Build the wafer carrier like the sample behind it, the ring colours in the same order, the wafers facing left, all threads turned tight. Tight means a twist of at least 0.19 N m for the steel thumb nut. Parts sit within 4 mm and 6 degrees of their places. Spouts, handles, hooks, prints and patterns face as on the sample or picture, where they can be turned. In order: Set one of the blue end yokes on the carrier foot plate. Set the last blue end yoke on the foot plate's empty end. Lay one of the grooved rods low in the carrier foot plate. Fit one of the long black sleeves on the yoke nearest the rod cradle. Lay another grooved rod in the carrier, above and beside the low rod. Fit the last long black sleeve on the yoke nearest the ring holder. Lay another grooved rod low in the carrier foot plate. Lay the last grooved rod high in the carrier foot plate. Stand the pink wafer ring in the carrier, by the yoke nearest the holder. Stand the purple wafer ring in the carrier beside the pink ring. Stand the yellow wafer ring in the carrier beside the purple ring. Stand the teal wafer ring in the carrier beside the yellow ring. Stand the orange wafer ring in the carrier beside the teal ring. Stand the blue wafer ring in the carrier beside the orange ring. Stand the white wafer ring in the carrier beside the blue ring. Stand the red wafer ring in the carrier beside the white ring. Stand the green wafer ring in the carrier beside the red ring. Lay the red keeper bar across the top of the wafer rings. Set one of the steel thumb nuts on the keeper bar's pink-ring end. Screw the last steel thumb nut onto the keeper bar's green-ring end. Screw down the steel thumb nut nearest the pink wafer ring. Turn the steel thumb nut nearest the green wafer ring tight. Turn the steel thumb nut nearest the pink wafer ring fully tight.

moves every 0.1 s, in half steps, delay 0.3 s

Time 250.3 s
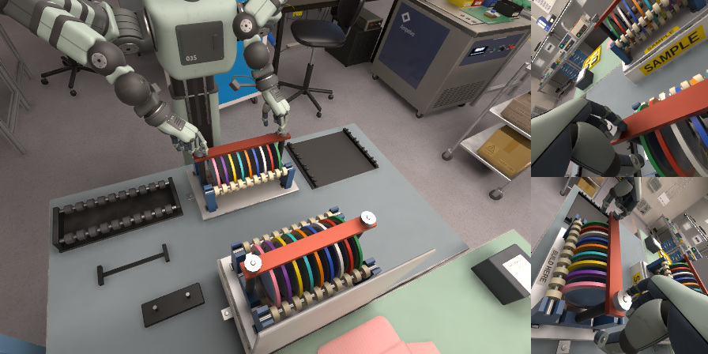C551 R461637389500600501599500485032t513513604i512579604m506536562r492533556e380556416 L517636413497600497425500566021t512487604i518442605m506463562r492466555e530544472

R496498487498502500500i498482497 Li493499499
Ri499493498 Li495495500
Ri499496499 Li495493500
R498502498i499501500 Li495490500
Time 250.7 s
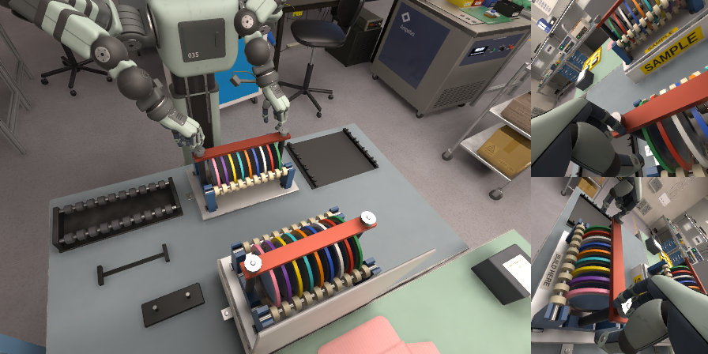C551 R460636390500600500599500484019t513513604i516553603m506536562r492533556e377557417 L517635417497600496425501566021t512487604i512443605m506463562r492466555e529544472

Ri498504501 Li495489500
Ri498507502 Li495487500
Ri498509502 Li495486500
Ri498511503 Li495485500
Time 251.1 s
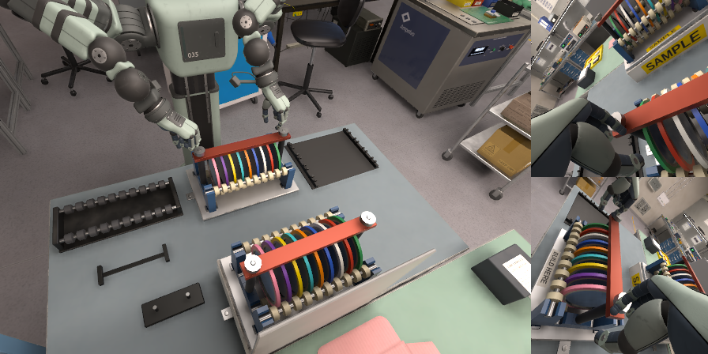C551 R459636389501600500599499483016t513513604i515548602m506536562r492533556e377557417 L516635416498600496424501565020t512486604i512444604m506463562r492466555e528544472

Ri498513503 Li495484500
Ri498514502 Li495483500
Ri499516502 Li496482500
Ri499517501 Li496482500
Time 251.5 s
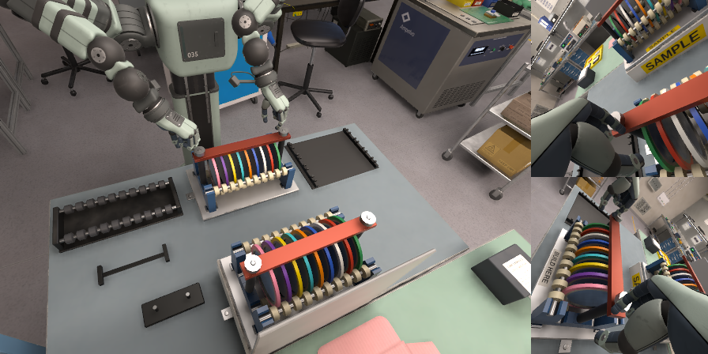C551 R459636389501600500599499483018t513513604i513551604m506537562r492533556e376557417 L516635416498600496424501565022t512486604i512441604m506463562r492466555e528544471

Ri499519501 Li496481499
Ri498521501 Li497481499
Ri498523500 Li497481499
Ri498525499 Li498481499
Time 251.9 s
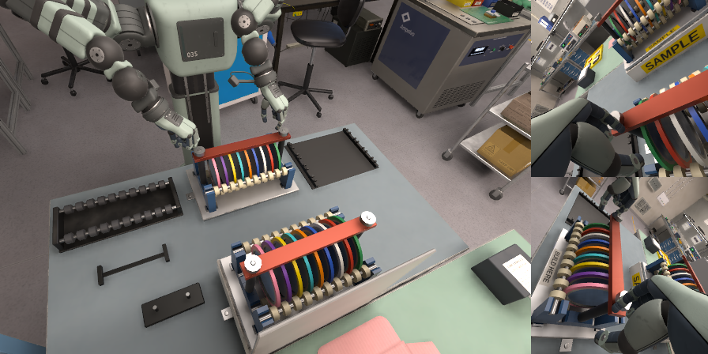C551 R458636389501600500599499483020t513513604i514555604m506537562r492533556e376557417 L516635416498600496424501565023t512486604i512439605m506463562r492466555e528544471

Ri497526499 Li498480499
Ri497526498
Ri496525498 Li499480498
Ri497523497
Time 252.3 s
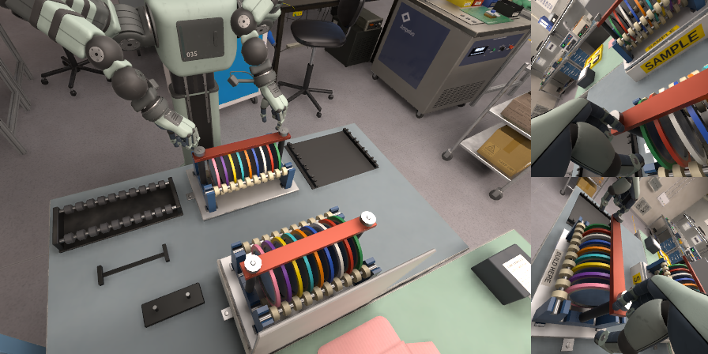C551 R458636390501600500599500484022t513513604i514559605m506537562r492533556e376557417 L515635417498600496424501565024t512487604i511437605m506463562r492466555e528544471

Li500481498
Ri495506498 Li500479498
Ri495499500 Li500477499
Ri495494501 Li500475499
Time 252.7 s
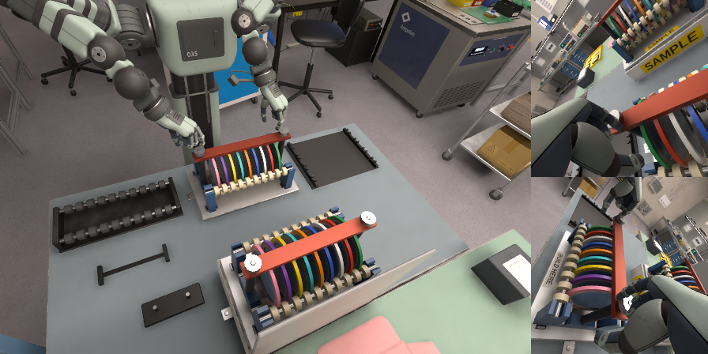C551 R459636390500600500599500485035t513513604i515584604m506537562r492533556e377557416 L516635417497600496425500566023t512487604i512439605m506463562r492466555e528544472

Ri495489502 Li500474499
Ri496487502 Li501473498
R493498505500500500500i497483502 L502502500502496498500i501473498
R483496518500496500500i498482503 L492500513505490495500i501472498
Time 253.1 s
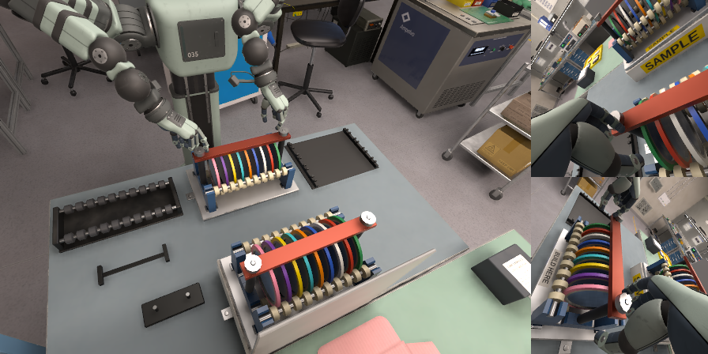C551 R460636389500600500599500484037t513513604i512588602m506537562r492533556e377557416 L516635417498600496424501566023t512487604i512439605m506463562r492466555e528544471

R493496519i499478502 L503500519i501474497
R516498513i499479501 L525500520502496498500
R536500500500502500500i500481499 L549500512i499485497
R548500489i501493500 L561500501i499487498
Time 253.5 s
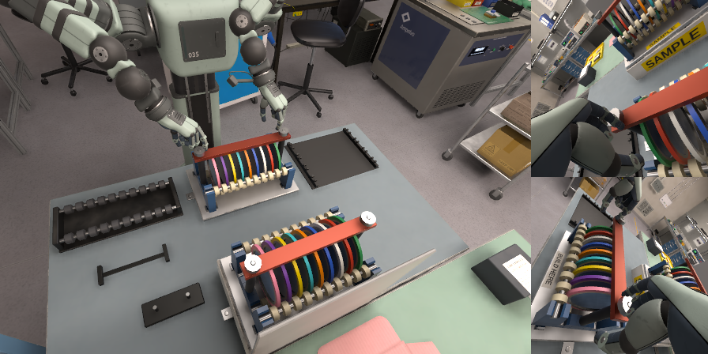C551 R458636392500600501599500487032t513513604i511579605m506537562r492533556e375557418 L514635418500600498422501563028t512487604i514428606m506463562r492466555e524543471

R540498474i501501500 L559502485i497485498
R526498462i500507501 L548504465i497483498
R509500469i500507501 L517502458i498506500
R494500489 L490496460i499516501
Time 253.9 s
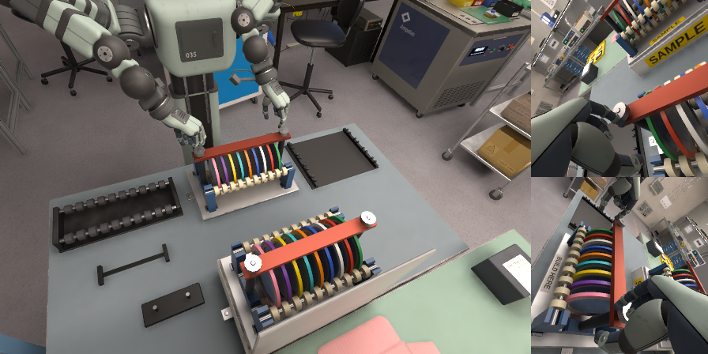C551 R464636391500600501599500486021t513513604i512558605m506536562r492533556e383556415 L521635420500600499422501562029t512487604i514427606m506463562r492466555e531543474

Ri500501500 L483494479i500516501
L490496496
hold
hold
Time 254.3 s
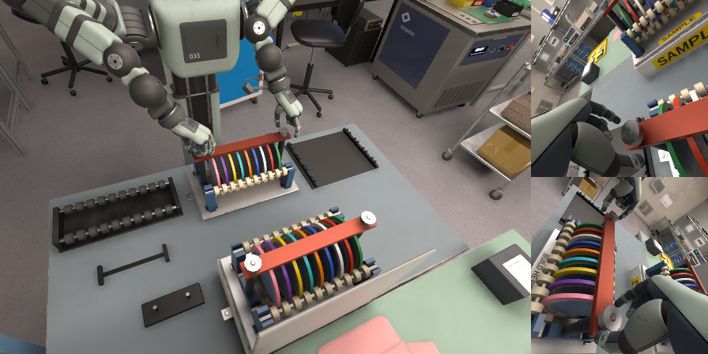C551 R467636385500600501599500486025t513513604i513566606m506536562r492533556e384556414 L525636411500600499422500562028t512487604i512428605m506463562r492466555e530545470

Li500501500
hold
L498498502
R500498502 L500498502
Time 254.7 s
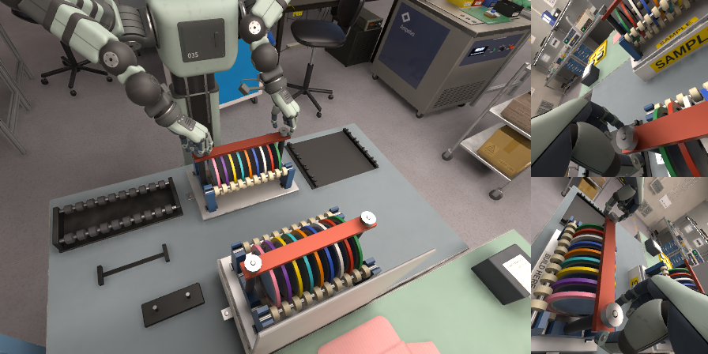C551 R467636386500600501599500486025t513513604i512566605m506536562r492533556e384556414 L524635411500600499421500562025t512486604i513435605m506463562r492466555e529545470

hold
hold
hold
hold
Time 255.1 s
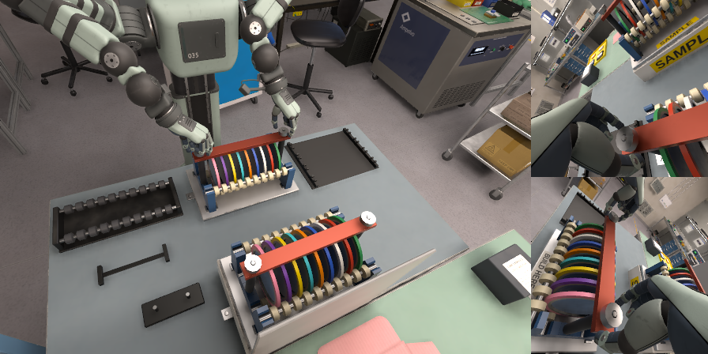C551 R466636386500600501599500486025t513513604i512566605m506536562r492533556e384556414 L524635411500600499422501562025t512486604i513435605m506463562r492466555e529545470

R504500499519500497500 L504498503486500512500
R507500495537500494500 L510500504470500524500
R505500493550500494500 L513500506461500530500e592524549
R503500494556500492500 L511500508456500536500
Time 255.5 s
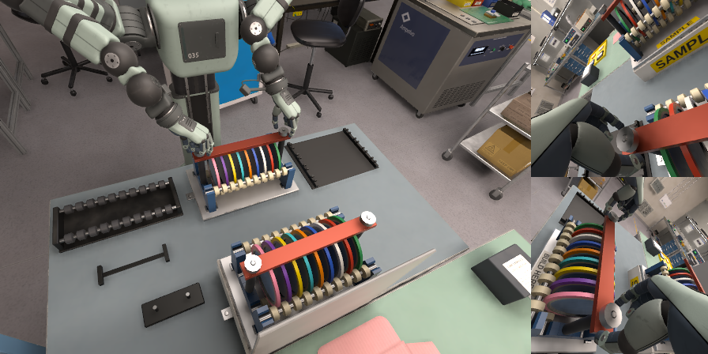C551 R467636386500600502599500486025t513513604i512566605m506536562r492533556e384557413 L524635410499600498422500562025t512486604i513435605m506463562r492466555e532546472

R501500496560500491500 L507502509453500539500
R499502496562500489500 L503504509451502541500
R499504496565500488500 L501506508449502543500
R499506496567500488500 L501506508447500542500
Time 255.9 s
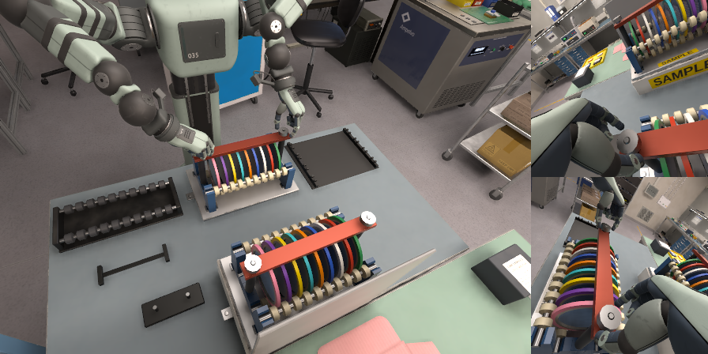C551 R468636385506590544599501486025t513513604i512566605m506536562r492533556e386567406 L526635410473590465422500562025t512486604i513435605m506463562r492466555e552552484

R498508498560500491500 L503506507454498537500e589656595
R498508500550500492500 L505506505461498532500
R496506499544500491500 L505504505463500529500
R494506499546500493500 L503504505461500528500
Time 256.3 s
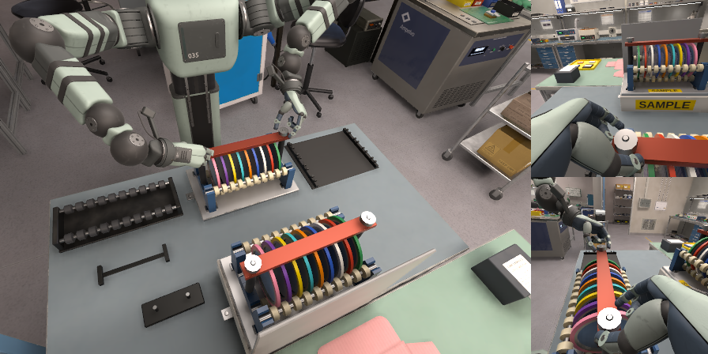C551 R468636384511559580599500487025t513513604i512566605m506536562r492533556e389585399 L525636410450560438422500563025t512486604i513435605m506463562r492466555e573578502

R496508499548500493500 L502504502461500530500
R498510500546500493500 L502506500461500530500
R498506502533502493500 L500506500470500522500
R500502502517502497500 L498502502484502510500
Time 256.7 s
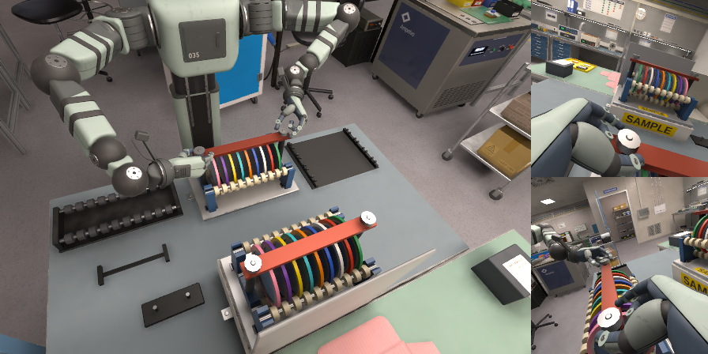C551 R467636384513533593599500487025t513513604i512566605m506536562r492533556e391601397 L526637411442534426422500562025t512486604i513435605m506463562r492466555e577599511

R497498504504500499500 L495496503493502503500
hold
R499498504i500499500
Rt500504500i500496500 Lt500496500i500504500
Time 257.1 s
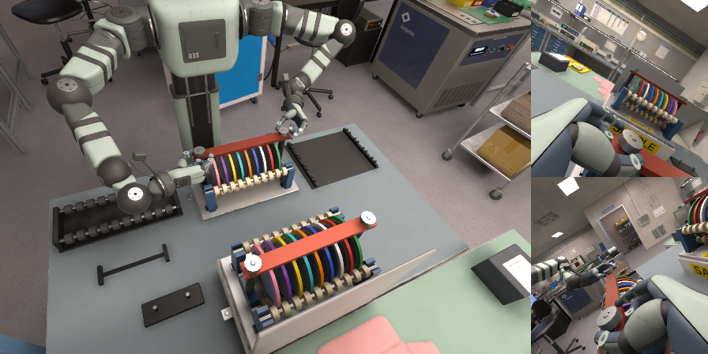C551 R467637384514513598599500486025t513513604i512566605m506536562r492533556e392609398 L526637410438514423422500562025t512486604i513435605m506463562r492466555e576606508

R499498504t500505500i500494500 L496500499t500495500i500505500
R497498506498502500500t500505500i500494500 L496498501498502500500i500505500
R497498504t500504500i500494500 Lt500496500i500505500
R500498502500502500500t500499500i500494500 Lt501496500i500505500
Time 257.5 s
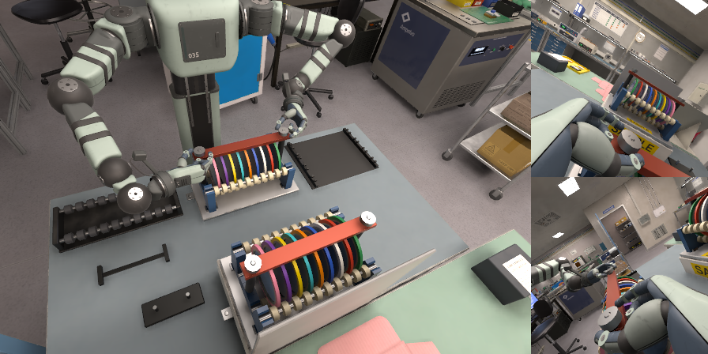C551 R467637384514513598599499486022t513515604i512563606m506536562r492533556e392609398 L526637411438513423422501562022t512485604i513437605m506463562r492466555e576606507

R500498502i500494500 Lt501496500i500505500
R500500502500502500500t501510498i502491497 L500500500500502500500t501501500
Rt502526492i504476490m500500498r500500498 Lt502483496i503516495m500500499r500500499
R495498503500510500500t504539483i507465480m500500497 L500498500500510500500t503468487i505529486m500500497r500500497
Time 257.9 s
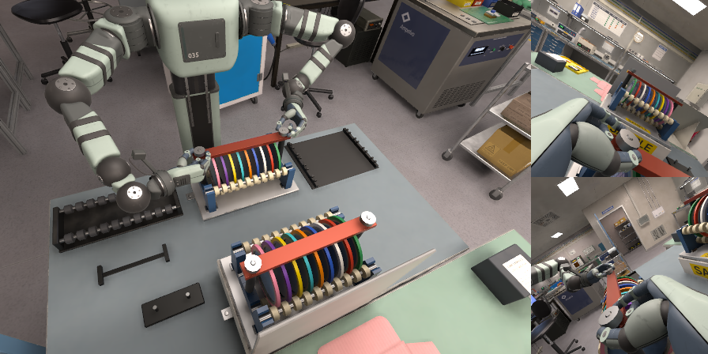C551 R467637385515514598599499485017t512517605i512557606m506536562r492533556e391608398 L526637411437513423423501563016t512481605i513442606m506463562r492466555e576606507

R493498503500524500500t505541480i508464478r500500497 L500498500500524500500t505458479i507536478
R493500503500534500500t505541480i508464478m500500497 L502498498500534500500m500500497
R493498503500538500500r500500498 L502498498500538500500t505459478i507536478m500500497r500500498
R493498503500538500500m500500497r500500498 L502498498500538500500i507535479r500500498
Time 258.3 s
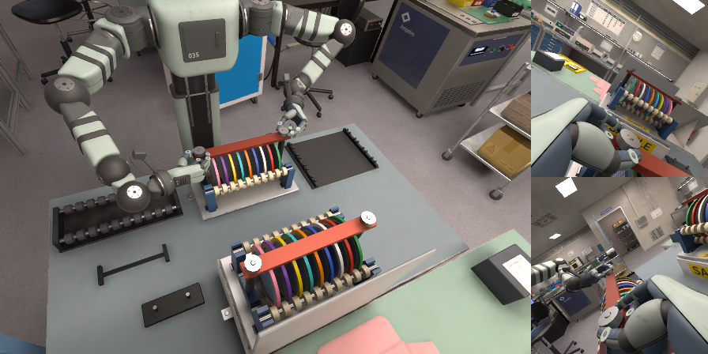C551 R467637385520514597598499480013t512520604i513554605m506537560r492534554e386609399 L526637410433513427426501568013t513480604i514446605m506463560r492466554e577604510

R493498503500538500500r500500498 L500498498500538500500t505458478m500500497r500500498
R493498505498538500500e444516532 L500498498500540500500
R495498505500538500500m500500497r500500498 L500498498500540498500m500500498r500500498
R495498505500536500500 L500498498500540498500t505458478m500500498
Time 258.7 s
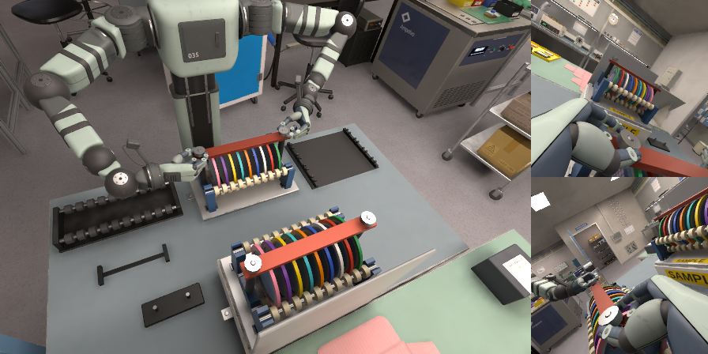C551 R467637385546514588589500454013t512520604i513554605m506537557r492534551e371610405 L526637410416513447446501584013t513480605i513447604m506463557r492466551e577600512

R495498505500536500500 L500498498500540500500
R495500505500536500500m500501498r500501499 L500498498500540500500t505457477i507534480m500499498r500499498
R495500505500538500500 L500498498500540500500t505458478
R497498506498538500500 L500498498500538500500
